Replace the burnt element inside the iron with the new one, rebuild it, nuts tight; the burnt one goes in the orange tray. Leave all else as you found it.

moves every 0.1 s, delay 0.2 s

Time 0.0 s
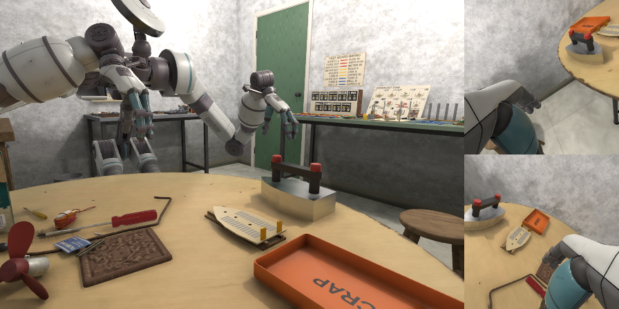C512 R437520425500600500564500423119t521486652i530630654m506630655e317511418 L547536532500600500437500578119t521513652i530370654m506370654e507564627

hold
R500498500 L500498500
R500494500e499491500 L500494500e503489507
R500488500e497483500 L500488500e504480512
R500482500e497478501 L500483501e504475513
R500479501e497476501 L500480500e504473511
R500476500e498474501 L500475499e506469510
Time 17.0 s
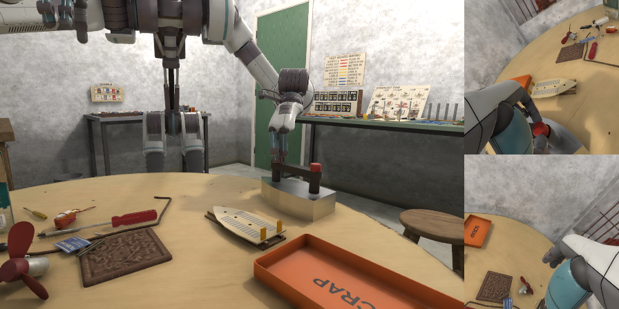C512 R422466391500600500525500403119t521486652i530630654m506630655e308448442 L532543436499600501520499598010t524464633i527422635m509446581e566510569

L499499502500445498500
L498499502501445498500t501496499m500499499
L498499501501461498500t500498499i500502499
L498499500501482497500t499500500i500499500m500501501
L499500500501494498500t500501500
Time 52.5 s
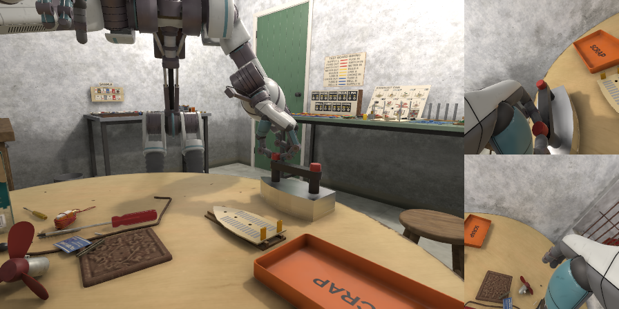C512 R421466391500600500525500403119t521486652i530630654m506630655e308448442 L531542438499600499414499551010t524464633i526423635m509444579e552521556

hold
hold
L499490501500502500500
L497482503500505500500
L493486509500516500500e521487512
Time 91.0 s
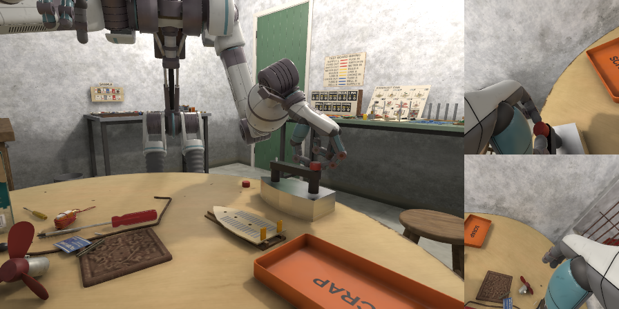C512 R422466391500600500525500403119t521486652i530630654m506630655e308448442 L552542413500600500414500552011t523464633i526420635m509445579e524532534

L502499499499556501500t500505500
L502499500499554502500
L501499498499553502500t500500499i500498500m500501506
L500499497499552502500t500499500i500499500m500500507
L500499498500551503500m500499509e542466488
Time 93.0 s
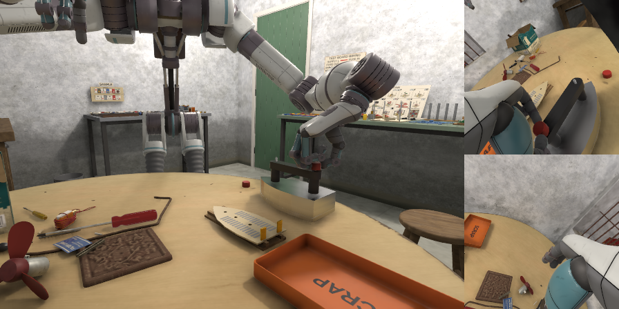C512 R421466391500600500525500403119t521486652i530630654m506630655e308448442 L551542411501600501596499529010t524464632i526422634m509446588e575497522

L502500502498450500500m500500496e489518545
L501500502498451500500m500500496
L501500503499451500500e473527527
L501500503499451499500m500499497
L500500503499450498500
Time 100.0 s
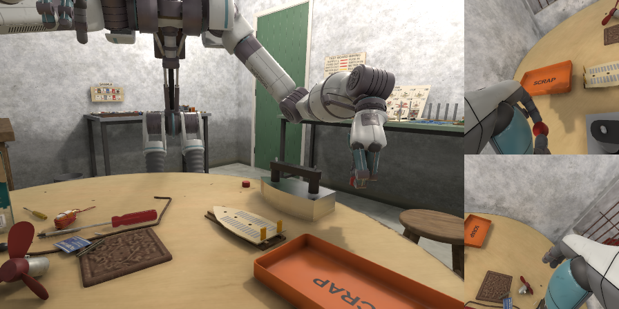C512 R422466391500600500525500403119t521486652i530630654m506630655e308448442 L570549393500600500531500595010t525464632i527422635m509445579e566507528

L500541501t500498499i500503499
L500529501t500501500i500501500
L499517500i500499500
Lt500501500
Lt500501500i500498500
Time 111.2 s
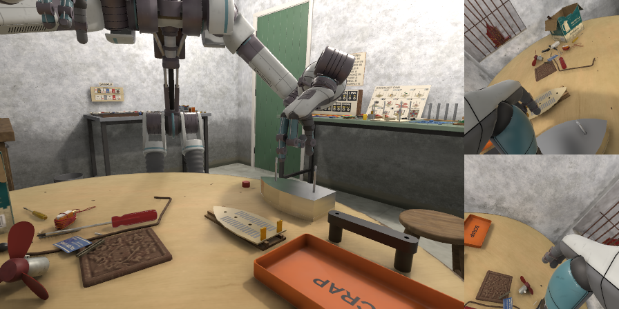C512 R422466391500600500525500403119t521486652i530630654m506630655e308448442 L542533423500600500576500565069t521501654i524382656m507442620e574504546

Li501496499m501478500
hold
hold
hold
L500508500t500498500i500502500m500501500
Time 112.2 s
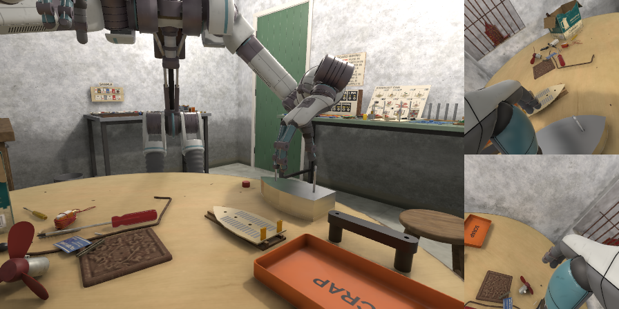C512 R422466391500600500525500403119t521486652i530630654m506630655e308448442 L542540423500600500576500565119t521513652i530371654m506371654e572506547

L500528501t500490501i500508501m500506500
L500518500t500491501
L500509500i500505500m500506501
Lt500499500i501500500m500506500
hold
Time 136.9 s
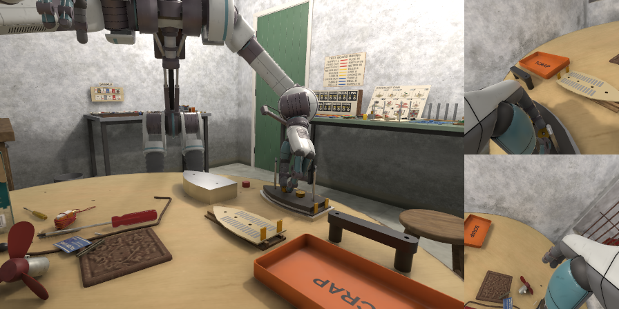C512 R422466391500600500525500403119t521486652i530630654m506630655e308448442 L538558429475596493471500596007t521461652i524422654m509445579e574502571

L499501499500514500500i500499500
L499501497500529500500t501500500i500499500
L501500497500535501500t501502500i500498500
L503500497500536501500t500502500e528468471
L502500497500536501500i500499500
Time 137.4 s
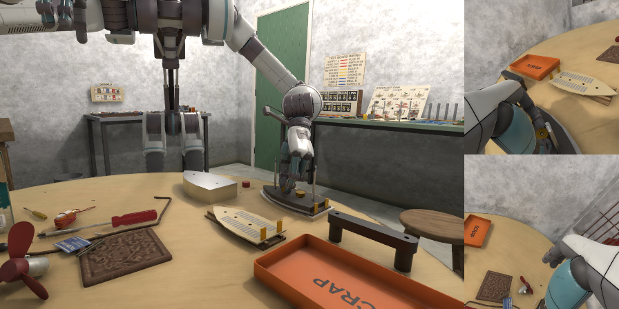C512 R421466391500600500525500403119t521486652i530630654m506630655e308448442 L537558429475597498490500599010t521463653i524420654m509445579e581496567

L500499497501536501500i500501500
L499498497501538501500t500501500i500501500m500500502
L498499497500542501500t500502500i500499500m500501507
L497500498501545501500i499498500m500502509
L496500498501551501500t500502501i499497501m500501509
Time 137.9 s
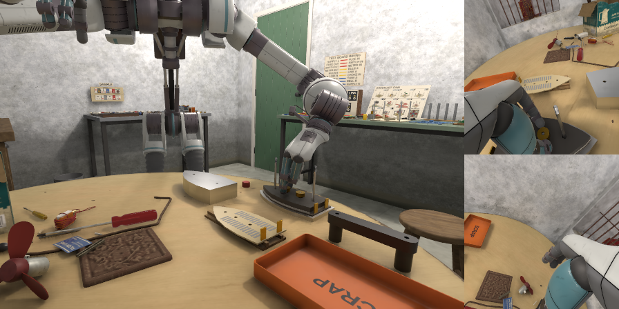C512 R422466391500600500525500403119t521486652i530630654m506630655e308448442 L538558429480597514555499584012t522465653i524420654m509445579e588487550

L496499498501557501500t500500501i499499501m499500508
L495498498502559500500t500496501i500503501
L495498499502557499500t500495500i501506500
L497498499502539499500t500494500i501507500
L499498499501517500500t500499500i501507500
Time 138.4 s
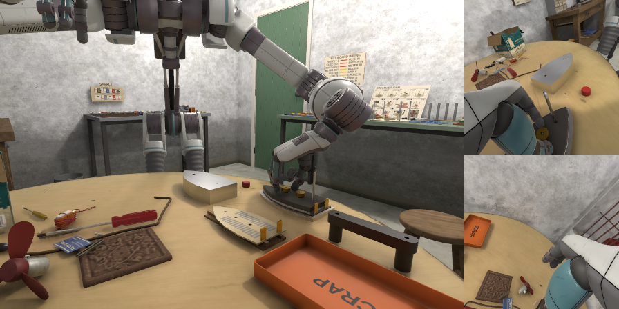C512 R422466391499600500525500403119t521486652i530630654m506630655e308448442 L537558428499597524600500502014t522466654i523417655m508446592e580490520

L500500501501505500500t500496499i500504499
L501500501501500499500t500492497i501507497m501500497
L502500500501480499500t501488496i502510496m501500496
L503501499500456500500t502489497
L504500501499443500500m500500496e521502561
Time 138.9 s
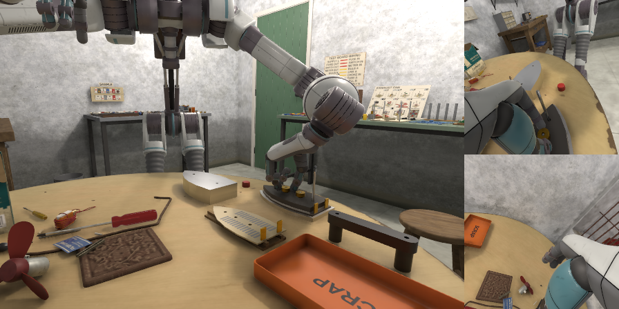C512 R422466391500600500525500403119t521486652i530630654m506630655e308448442 L537558428508597524595500467008t521463653i523423655m508446592e576490509

L505499502499441500500m500500496e522497569
L504500503499444501500m500500496e519494567
L503500503498449501500m500500496
L502500503498454500500
L502500503498460500500m500500496
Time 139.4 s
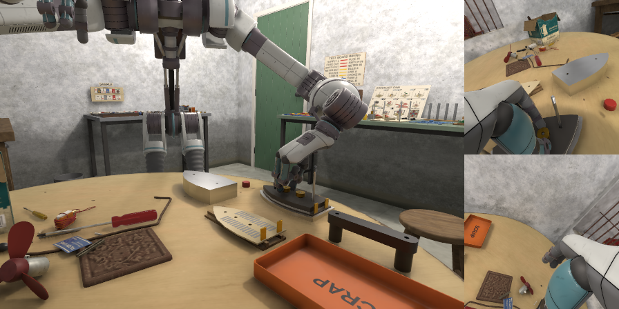C512 R422466391500600500525500403119t521486652i530630654m506630655e308448442 L537558428486596523582498558007t521462653i524423655m509446585e585490537

L501500503498465500500
L500500503499466500500
L499500503499466500500t502490498m500499498
L499500503499466500500e480523529
L498500503499466500500
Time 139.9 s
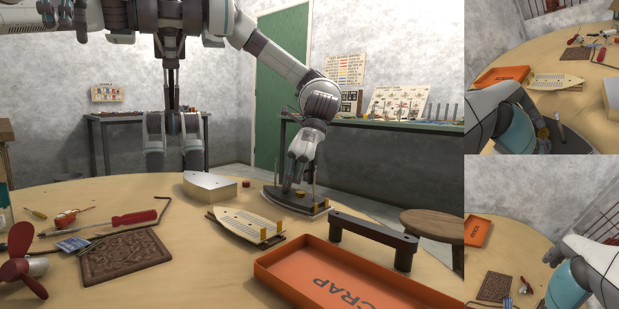C512 R422466391500600500525500403119t521486652i530630654m506630655e308448442 L538558429475597507521499598007t521462653i524423655m509446580e589486558

L499499503499472499500t501494499i500506499
L499499502499484499500t500499500i500501500m500501501
L499500500500494499500t500501500i500500499
L500501500500497499500t501501500
L499500500500505499500t501501500i500500499
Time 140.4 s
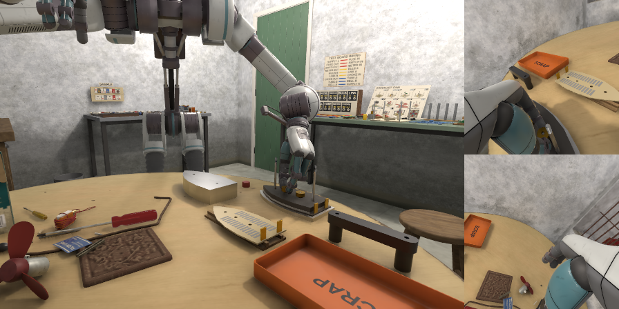C512 R421466391500600500525500403119t521486652i530630654m506630655e308448442 L538558429474596493471500596008t521462653i524421655m509445579e577499570

L499500499500519500500t501501499i500499500
L500500497500530500500t500504499i500497500
L502500497500534500500i500496501
L502500497500534501500t500503500i500497500m500500503e523473472
L501499497500534501500i499499500m500500507
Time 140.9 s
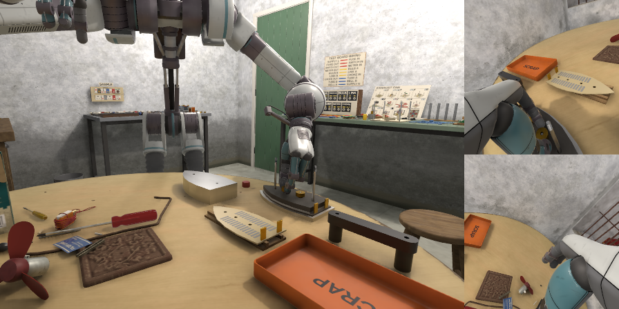C512 R421466391500600500525500403119t521486652i530630654m506630655e308448442 L537558429475597499493500600011t521464653i524420654m509446580e584492565

L500499498501534501500t500501501m500500508
L499498497501536501500m500500508
L498500497500539502500i500499500m499500506
L498500497500542501500m499500503
L496499497501548501500m500499502
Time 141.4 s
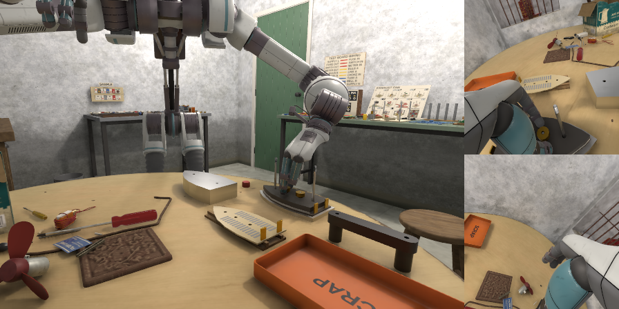C512 R422466391500600500525500403119t521486652i530630654m506630655e308448441 L538558429480597514555499584016t521468653i523417654m509446588e590484549

L495499497502555500500t500499500m500499502
L495499498501559500500t500495500i500503500
L496498498501559500500t500494500i500506501m500500501
L497498499502542500500i501510501
L498498499502519499500t499495500i500505500
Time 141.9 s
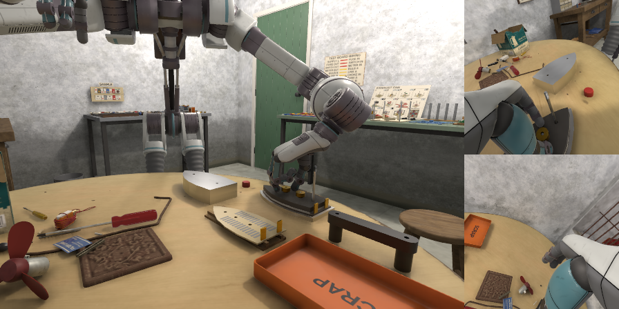C512 R422466391499600500525500403119t521486652i530630654m506630655e308448441 L537558428498597524600500506015t522467653i523416654m509445593e582489521

Lt500500499
Lt500496499i501506498m500500499
L500500500500499500500t501491497i502510497m500500496
L501500500500482500500t501488497i502513496
L503500500500459500500m500500496e516501539
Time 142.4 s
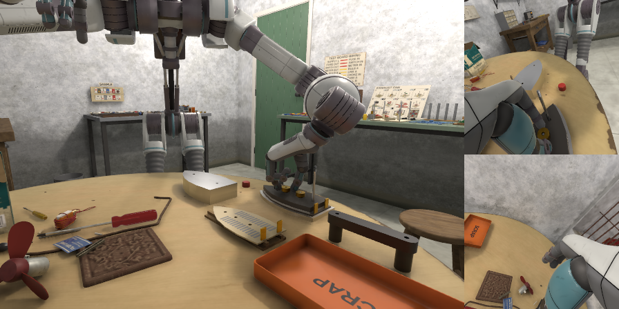C512 R422466391500600500525500403119t521486652i530630654m506630655e308448442 L537558428508597524595500469010t521464653i523422655m509445593e577488509

L505500501500446500500t502488497m500500496
L506500502499442500500m500500496
L505500503499445501500m500500496
L504500503499450501500
L503500503498454500500t505490498m500500496e515486553
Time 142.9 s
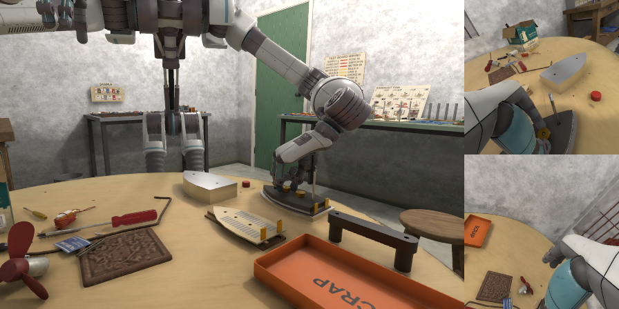C512 R422466391500600500525500403119t521486652i530630654m506630655e308448442 L537558428491596525592498539008t519462653i524424655m509445587e584489530

L502500504498460500500
L501500504498465500500m500500496
L500500504499467500500
L499500504499468500500m500499497
L499500503499468500500
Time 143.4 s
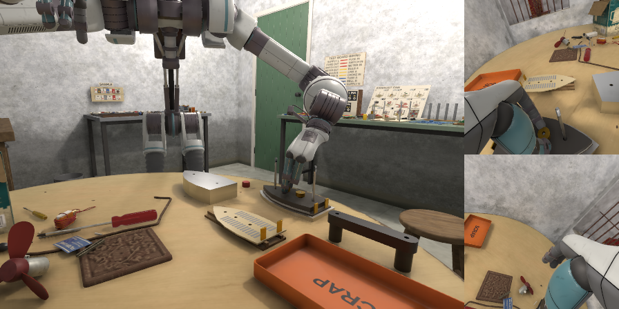C512 R422466391500600500525500403119t521486652i530630654m506630655e308448442 L538558428476597510536499593008t521462653i524423655m509445581e591483554

L498500503499468500500
L498499503499470499500t502492498i501508498
L499499502499480499500t500497499i500503499
L500500501500491499500t500501500i500500499m500500501
L501500501500496499500i500500499
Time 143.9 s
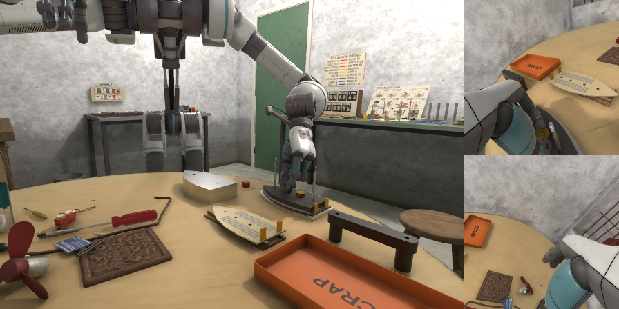C512 R422466391500600500525500403119t521486652i530630654m506630655e308448442 L538558429474596495478499598008t521462653i524423655m509444578e584493567

L500500500500500499500t500501500i500499500
L499500499500513500500t500501500
L499500498500526500500t500504500i500497500
L502500497500532500500t500504500i499496500
L502501497500533501500e522471474
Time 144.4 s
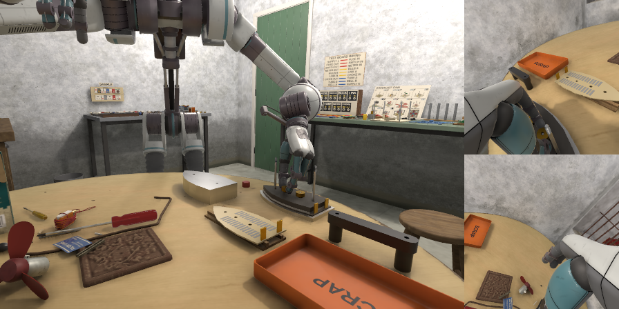C512 R422466391500600500525500403119t521486652i530630654m506630655e308448442 L537558429475597494477500597011t521463653i523420655m509444579e583493567

L502500497500533501500m500501503
L500499498500532501500m500502508
L500498497501532501500m500501508
L498499497501536501500m500502505
L498500497500540501500m500501504
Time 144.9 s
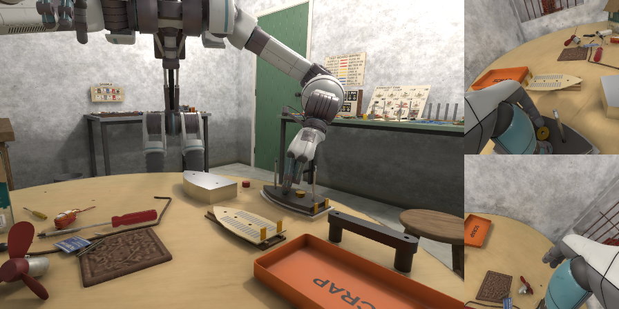C512 R422466391500600500525500403119t521486652i530630654m506630655e308448442 L538558429477597509536500593016t521467653i523416655m509445583e593481554

L497500497500543501500m500501504
L496500497501550500500t501500500m500498504
L495499498502556500500t500499500i500502500m500498503
L495499499502559500500t500495500i501505500
L496498499501556500500t500492500i501508500
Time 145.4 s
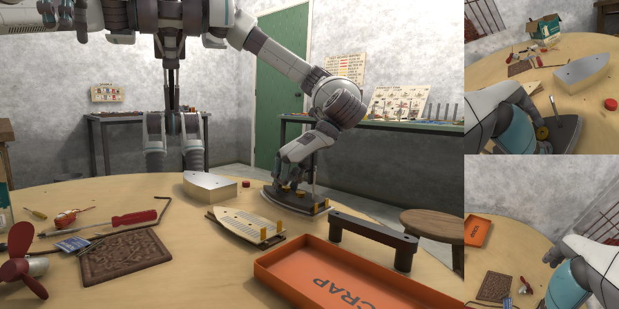C512 R422466391499600500525500403119t521486652i530630654m506630655e308448441 L537558429489597522591500542015t521467653i523416655m509447591e587486532

L497498499501537500500t500494500i501505500
L499499499502515499500t500502500i501505500
L500500501501505499500t500498499i500502499
L500499500500499499500t501494498i501506498m500500498
L502500500500477499500t501492498i501507498m500501496e510499520
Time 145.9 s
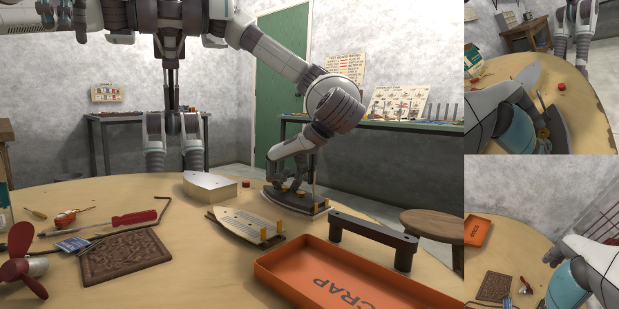C512 R421466391500600500525500403119t521486652i530630654m506630655e308448441 L537558428508597524594500467009t521463653i524422655m509445592e578487508

L503500499500453500500t500496499i500504499
L505500501500442501500m500500496
L505500502499441501500t500494499i500505499m500500496
L505500502499446500500t501493499m500500496e521490564
L504500502498451500500t502492499i501507498m500500496e519485557
